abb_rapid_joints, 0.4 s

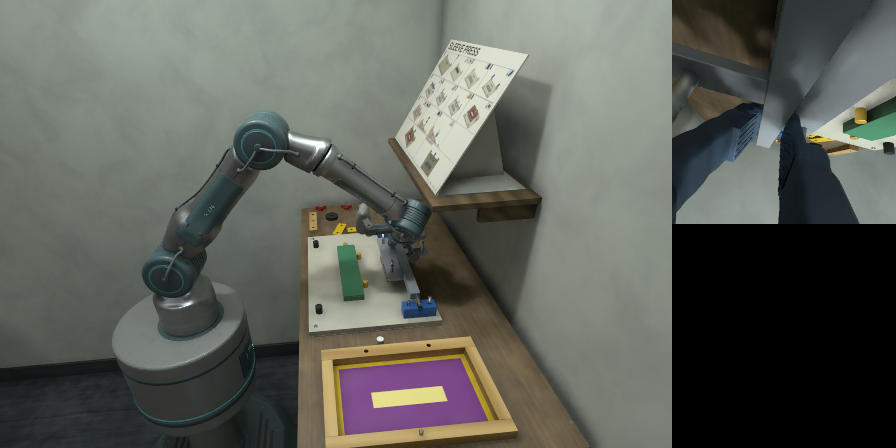R joints 6 35 94 51 68 -123, 613 124 883, 0 73 -68, -100 1 1, 23. Torso joints 23. Base. Camera 404 -854 1491, 4 88 -48, 100 -7 -6
MoveAbsJ [5.7,35.0,93.7,51.4,68.2,-122.8], vmax, fine, tool0;
g_MoveTo 23.2;
Set_torso [22.8];
Set_base [0.0,0.0,0.0];

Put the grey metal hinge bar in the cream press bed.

MoveAbsJ [5.1,35.0,93.4,49.6,67.3,-121.9], vmax, fine, tool0;
g_MoveTo 11.4;
Set_base [0.1,0.0,0.0];
